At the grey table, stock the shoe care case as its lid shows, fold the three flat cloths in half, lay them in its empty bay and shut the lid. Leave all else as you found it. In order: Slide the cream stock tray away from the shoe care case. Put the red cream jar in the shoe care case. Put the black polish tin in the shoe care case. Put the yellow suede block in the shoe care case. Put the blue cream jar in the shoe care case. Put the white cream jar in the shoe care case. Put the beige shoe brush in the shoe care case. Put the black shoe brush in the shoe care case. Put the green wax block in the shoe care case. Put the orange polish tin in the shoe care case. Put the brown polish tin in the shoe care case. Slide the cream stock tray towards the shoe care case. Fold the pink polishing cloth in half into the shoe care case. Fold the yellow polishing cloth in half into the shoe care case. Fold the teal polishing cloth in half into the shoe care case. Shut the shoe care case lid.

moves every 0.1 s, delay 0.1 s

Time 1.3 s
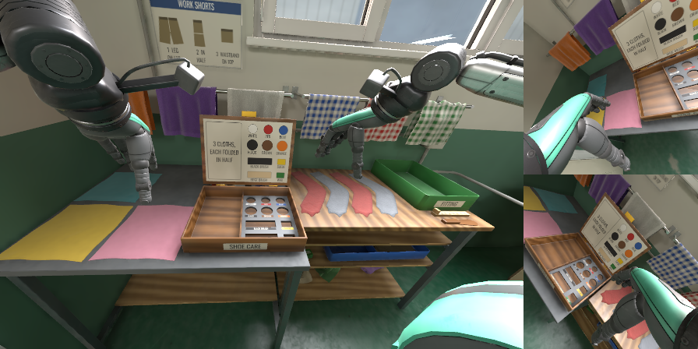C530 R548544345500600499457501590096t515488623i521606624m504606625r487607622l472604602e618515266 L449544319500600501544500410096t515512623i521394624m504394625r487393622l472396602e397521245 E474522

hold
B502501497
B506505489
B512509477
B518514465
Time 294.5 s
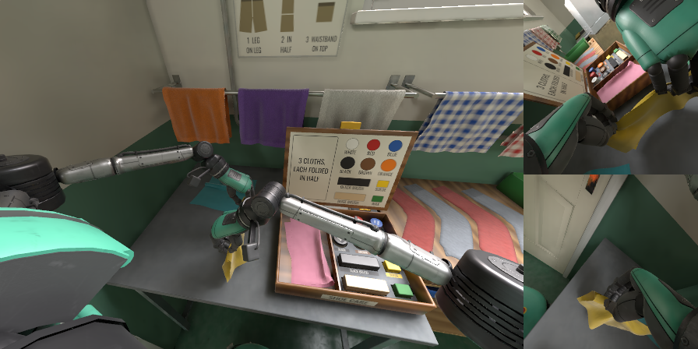C538 R475613312499600500401499517000t516544622i521558626m504559626r487553622l472553609e572566268 L480612352502600500401502517000t517453621i521441626m504446624r487449622l473447609e398546303 E526535

hold
hold
hold
hold
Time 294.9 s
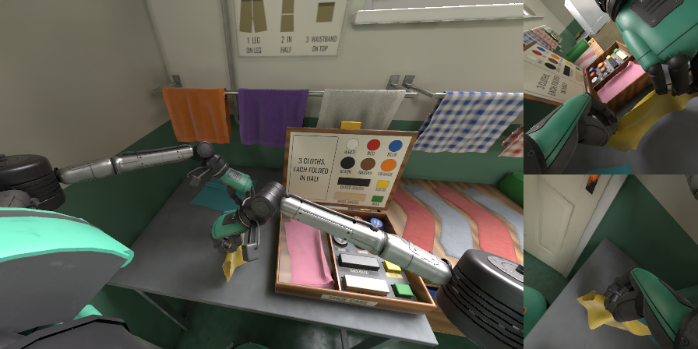C538 R475613312499600499401499517000t516544622i521558626m504559626r487553622l472553609e572566268 L480612352502600500401502517000t517453621i521441626m504446624r487449622l473447609e398546303 E526535

hold
hold
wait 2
R502499500 L502500501
R505499501 L505500502
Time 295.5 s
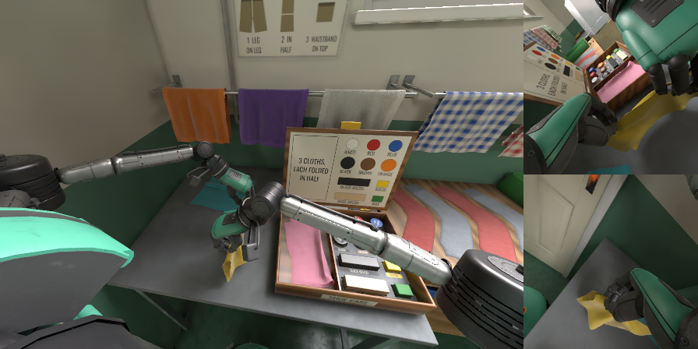C538 R475613312499600499401499517000t516544622i521558626m504559626r487553622l472553609e572566268 L480612352502600500401502517000t517453621i521441626m504446624r487449622l473447609e398546303 E526535

R508499502 L508499503
R510500502 L510499504
R511500502 L511499504
R510500502 L511499504500499500500
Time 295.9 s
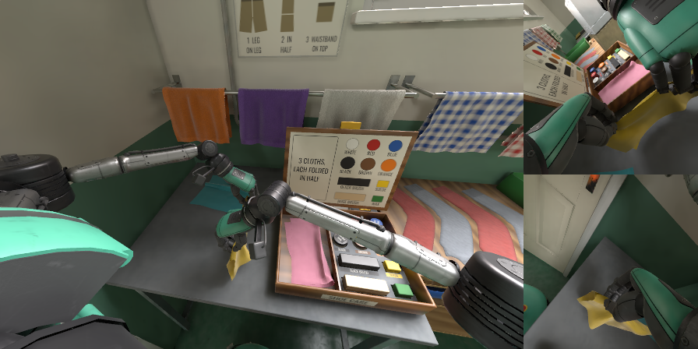C538 R479613312499600500401499517000t516544622i521558626m504559626r487553622l472553609e574566267 L484612353502600500401502517000t517453621i521441626m504446624r487449622l473447609e400547305 E526535

R510499502 L511499504
R510499502501500501500 L511500505
R510499503 L511499505
R510500502 L510499505
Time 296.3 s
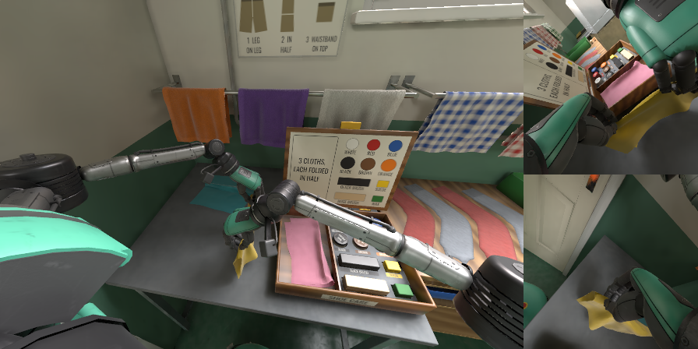C538 R483613314498600501401498517000t516544622i521558626m504558626r487553622l472553609e577566266 L488612355502600500401502516000t517453621i521441626m504446624r487449622l473447609e403549308 E526535

R509500502 L508499504
R506499501 L506500503
hold
L501499501
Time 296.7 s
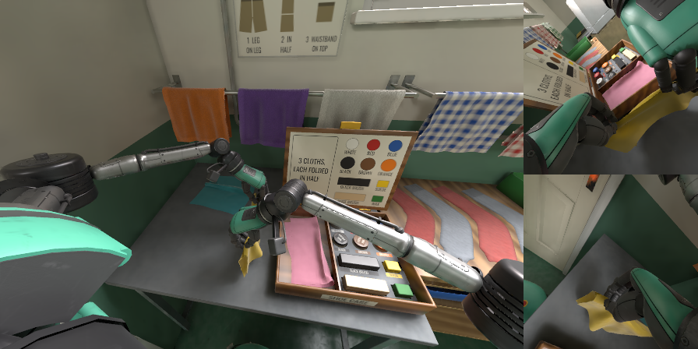C538 R486613315498600501401498517000t516544622i521558626m504558626r487554622l472553609e579567264 L491612356502600500401502516000t517453621i521441626m504446624r487449622l473447609e406550310 E526535

R500500499
hold
hold
hold
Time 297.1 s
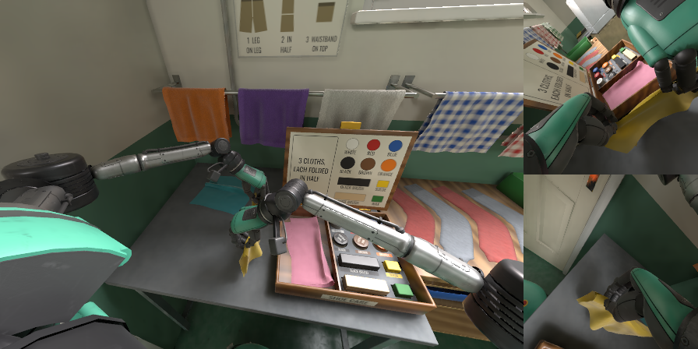C538 R487613315498600501401498517000t516544622i521558626m504558626r487554623l472553609e580567264 L492612356502600500401502516000t517453621i521441626m504446624r487449622l473447609e406550310 E526535

hold
hold
hold
R501500499 L501500501
R504500500 L504500501
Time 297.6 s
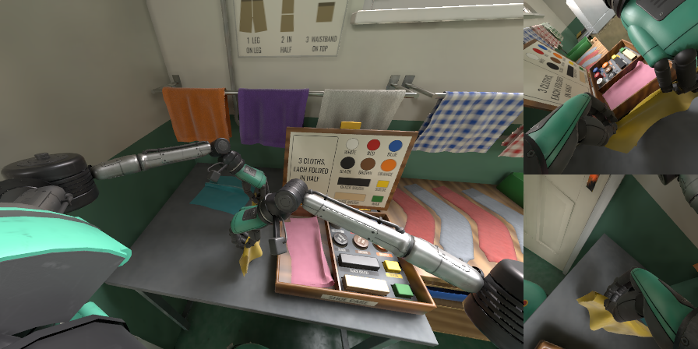C538 R487613315498600501401498517000t516544622i521558626m504558626r487554623l472553609e580567264 L492612356502600500401502516000t517453621i521441626m504446624r487449622l473447609e406550310 E526535

R507500501 L507500502
R509500502 L510500502
R511501501 L512501502e509499507
R513501501 L513502501
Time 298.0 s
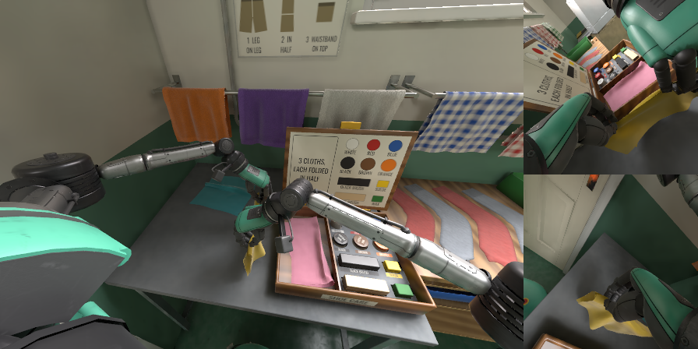C538 R490613316498600501401498517000t516544622i521558626m504558626r487554623l472553609e581567264 L495612357502600500401502516000t517453621i521441626m504446624r487449622l473447609e408551311 E526535

R514501501 L514502500
R514501500 L515502500
R516502499 L515502500
R516502499 L516503499
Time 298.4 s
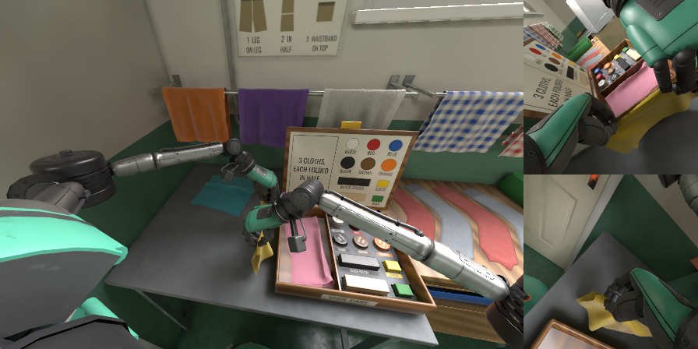C538 R496614316498600501401498517000t516544622i521558626m504558626r487554623l472553609e585567261 L501613357502600500401502516000t517453621i521441626m504446624r487449622l473447609e412551314 E526535

R517503498 L517503498t501484492
R518503497 L518503497
R520504496499500500500 L520504496
R521505496e513498490 L522505496
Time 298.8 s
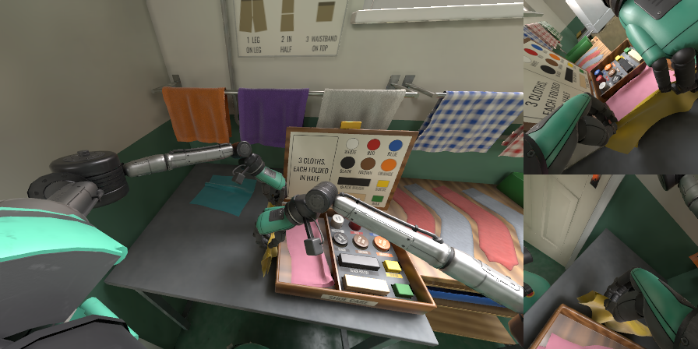C538 R503615315498600501401498517000t516544622i521558626m504558626r487554622l472553609e590568258 L508615356502600500401502516000t517453621i521441626m504446624r487449622l473447609e417552316 E526535

R522506496 L522506496
R523507496 L523507496
R523508495 L522509495
R523508496500500499500 L522509496
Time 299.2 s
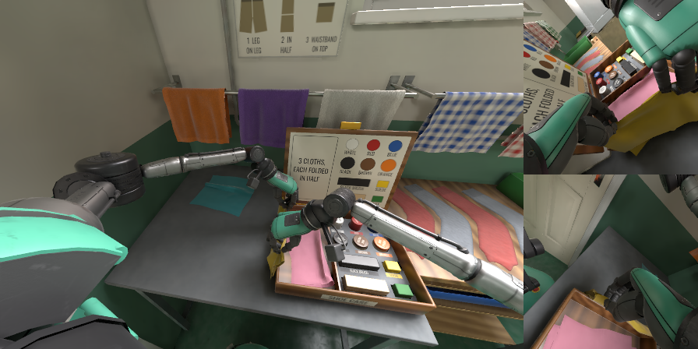C538 R513619313498600500401498517000t516544622i521558626m504558626r487554622l472553609e595568253 L518618355502600500401502516000t517453621i521441626m504446624r487449622l473447609e424555319 E526535

R522509497500500498500 L521510497500500499500
R520511497499500498500 L520511496500500498500
R520513496499500498500 L519513496500500498500
R520514496500500498500 L519513497500500497500
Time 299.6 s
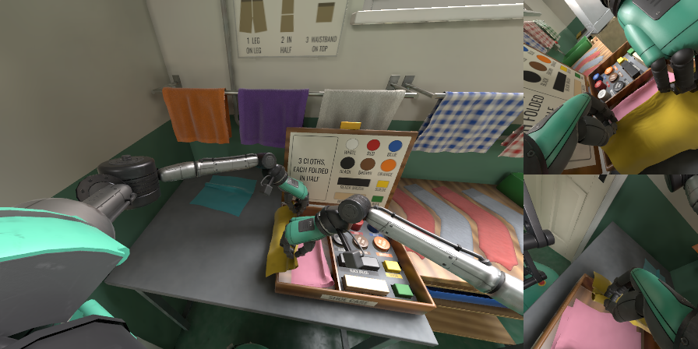C538 R522623312500600499401500517000t516544622i521558626m504558626r487554622l472553609e599569248 L527622353503600499401503516000t517453621i521441626m504446624r487449622l473447609e431558320 E526535

R519514497500500497500 L519514497e516506502
R518514497 L517514497500500498500
R515514497499500498500 L515513498500500497500
R514513498499500498500 L513512497
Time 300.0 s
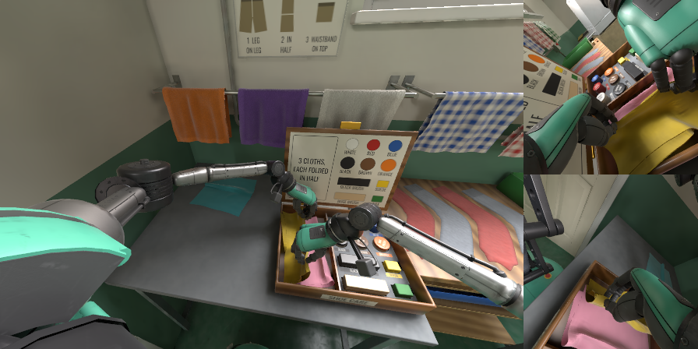C538 R530629310503600499401503517000t516544622i521558626m504558626r487553622l472553609e602569244 L535628352506600499402506516000t517453621i521441626m504446624r487449622l473447609e437561321 E526535

R512511498500500498500 L512511498500500498500
R511510498500500498500 L511511498
R510510498 L510510498500500498500
R510510498500500498500 L510509498
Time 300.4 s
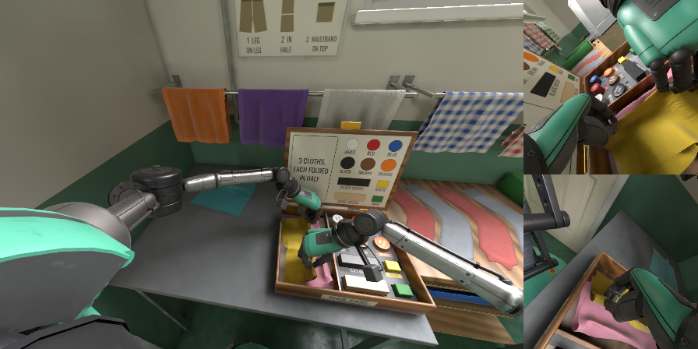C538 R535634310506600499402506516000t516544622i521558626m504558626r487553622l472553609e603570242 L540633351509600499402509516000t517453621i521441626m504446624r487449622l473447609e442565320 E526535

R509509498e502498498 L508509498
R507508499500500498500 L507508498500500498500
R505506500 L505507500
R503505499 L503505500
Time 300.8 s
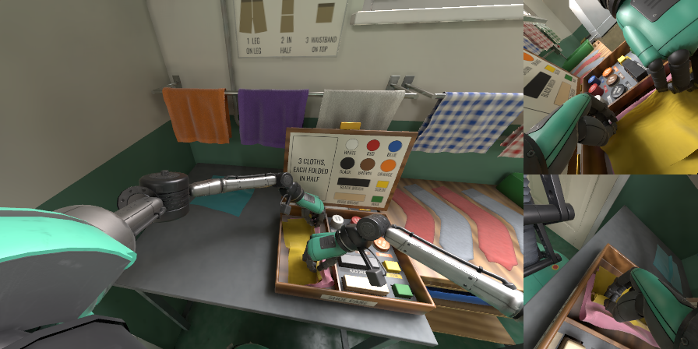C538 R539638309508600498402509516000t516544622i521558626m504558626r487553622l472553609e604570241 L543638351511599498402511516000t517453621i521441626m504446624r487449622l473447609e445568319 E526535

L501502500
hold
R500500500
hold
L500500500
hold
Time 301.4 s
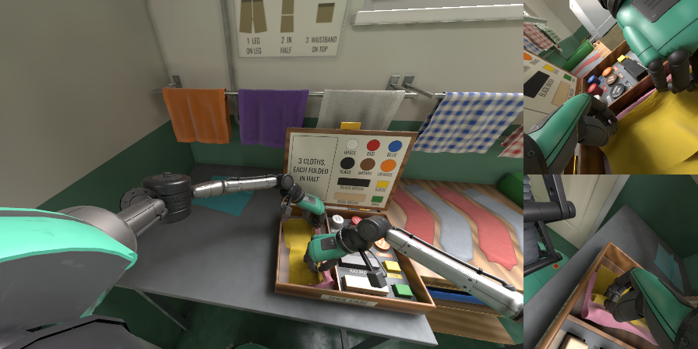C538 R540639309508600498402509517000t516544622i521558626m504558626r487553622l472553609e604571240 L544638351511599498402512516000t517453621i521441626m504446624r487449622l473447609e447569319 E526535

hold
Rt502516493i499487495m500493497r500500499l500502500 Lt501487494i499514495m501502499r500499500l500499500
Rt500503498i499495497m500499498r500505500l499507500 L499499500t499499499i499506497m501496500r500493500l499494500
R500498500t499489501i500504499m500506499r500508499l500512500 L499498500t498514502i500496499m500490501r500488500l499487500
Rt499484502i500508499m500508499r501508499l500512500 L499498500t498519503i500493500m500488502r500485500l500490500
Rt499482503i500510501m500508500r500510500l501508500 Lt499521503i500491500m500490502r500490500l500493500
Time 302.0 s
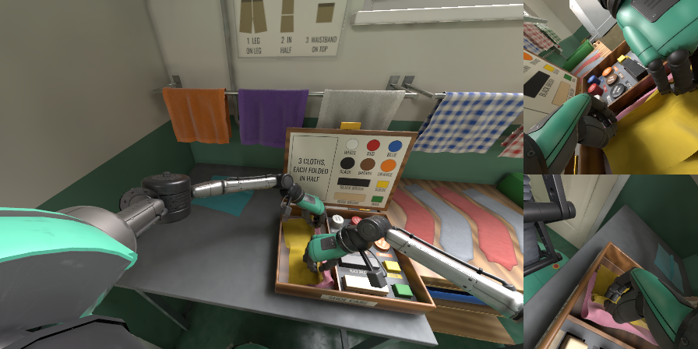C538 R540639309508600498402509516006t515540622i521559624m504561625r487559622l472562609e604571240 L544638351512599498402512516003t516459622i521441625m504440624r487441622l472438610e446569319 E526535

R500499499t500490502i500506501m500504501r500507500l501505500 L499499500t500511501i500494500l501495500
Rt500497500m500501500 Lt500503500i500498500m500499500
Ri500499500r500501500
Rt500501500l500501500
hold
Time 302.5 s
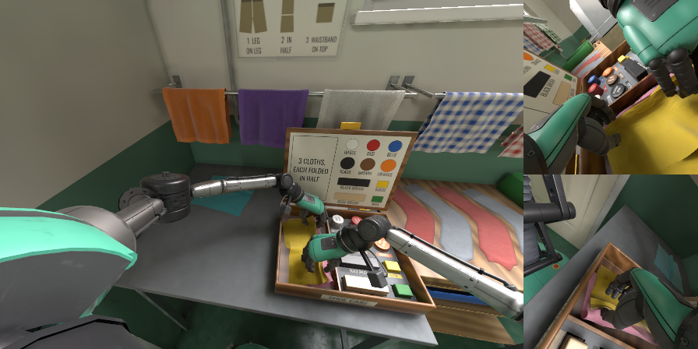C538 R540639309508600498402509516025t515527624i521566625m504566625r488567622l473569609e604571240 L543638351511599498402512516025t515473624i521433625m504434625r487433622l473432610e446568319 E526535

hold
R501496500 L501496499
R502491500 L502492499
R503486499 L503487500
R504483499t500497500i500503500m500502500r500503500l500502500 L503484499t500502500i500498500m500497500r500497500l500497500
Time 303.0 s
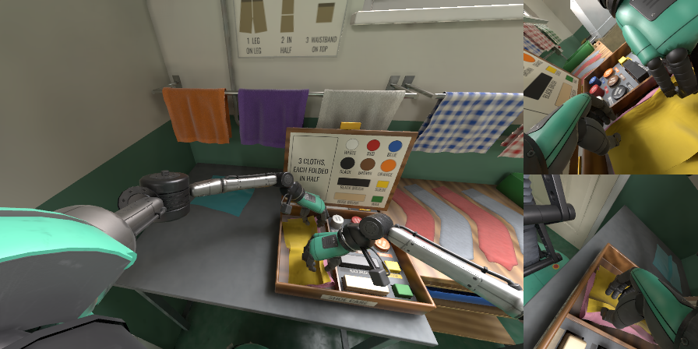C538 R540636309508600499402509516024t515527625i521566625m504566625r488567622l473569609e605570240 L544636350511599498402511516024t515473624i521433625m504434625r487433622l473432610e446568319 E526535

R504481498500500501500m500503500l500503500 L502481499500500501500
R504480498500500503500m500502500r500502500l500502500 L500482499500500503500t500503500
R503481497500500504500t500496500i500504500m500504500r500504500l500504500 L499482499500500504500t500505500i500496500m500496500r500496500l500496500e499486506
R503481496501500504500t500498500i500502500m500502500r500502500l500502500 L499482499500500504500t500503500i500497500m500498500r500498500l500497500e499485506
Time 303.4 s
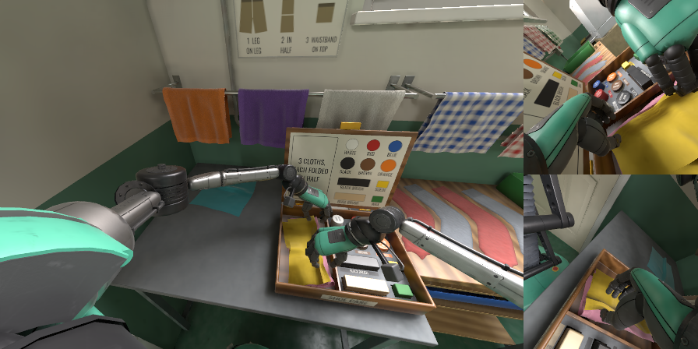C538 R542628308506600499402506517030t515525625i521569625m504569625r488570622l473571609e607567238 L545628350509600499402509516029t515475624i521431625m504431625r487430622l473429610e445564321 E526535

R503481495501500504500t500494500i500506500m500506500r500506500l500506500 L498482499501500504500t500506500i500494500m500494500r500494500l500494500
R503482495500500504500t500498500i500502500m500502500r500501500l500502500 L497482498501500504500t500502500i500498500m500498500r500498500l500498500
R502485496500500503500t500495500i500505500m500505500r500505500l500505500 L496485499500500503500t500505500i500495500m500495500r500495500l500495500
R501490497500500502500 L496490499500500502500
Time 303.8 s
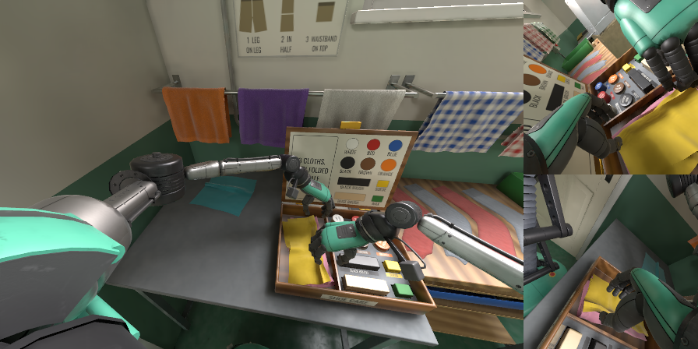C538 R543620306500600500401500517039t515520625i521574625m504574625r487574622l473576609e610565235 L543621349503600500401503516039t515480624i521426626m504426626r487426622l473424610e444558323 E526535

R500494498 L498495500500500501500
hold
hold
hold
hold
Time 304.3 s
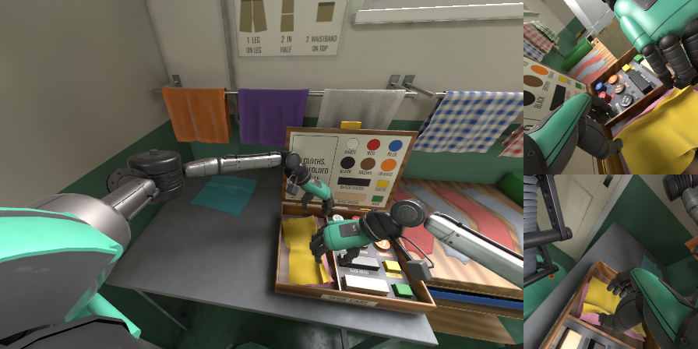C538 R543618306499600500401499517044t515517625i521577625m504577625r487577622l473579609e611565234 L543619349502600499401502516045t515483624i521423626m504423626r487423622l473421610e444557323 E526535

B501496500
B504486500
B507477501
B508476501
L505500499 B505486500
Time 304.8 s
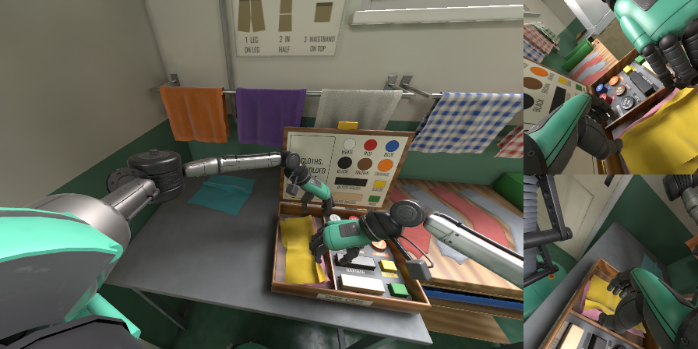C539 R543618306499600500401499517045t515517625i521577625m504577625r487577622l473579609e613565234 L543619349503600499401503516045t515483624i521423626m504423626r487423622l473421610e445557323 E526535

hold
hold
hold
hold
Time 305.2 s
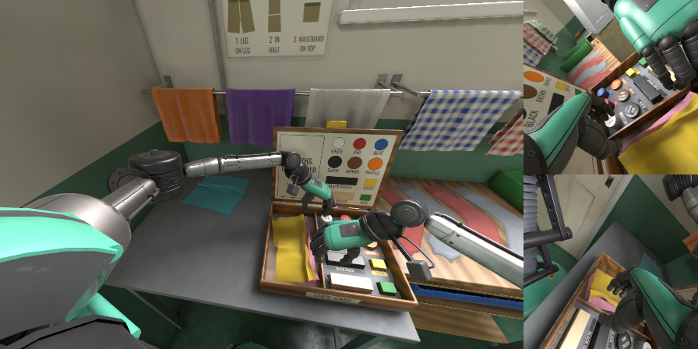C538 R543618306498600500401498517045t515517625i521577625m504577625r487577622l473579609e610565234 L543619349502600499401502517045t515483624i521423626m504423626r487423622l473421610e443557323 E526535

hold
hold
hold
hold
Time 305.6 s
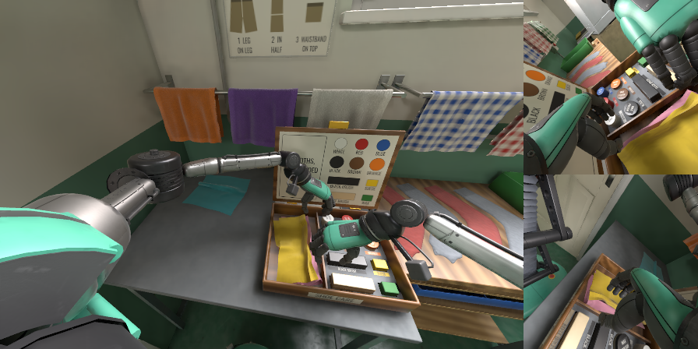C538 R543618306499600500401499517045t515517625i521577625m504577625r487577622l473579609e610565234 L542619349502600499401502516045t515483624i521423626m504423626r487423622l473421610e443557323 E526535

hold
hold
L498500500t500501501m500499500r500499500l500499500
L494500501t500502501i500498500m500498500r500498500l500498500
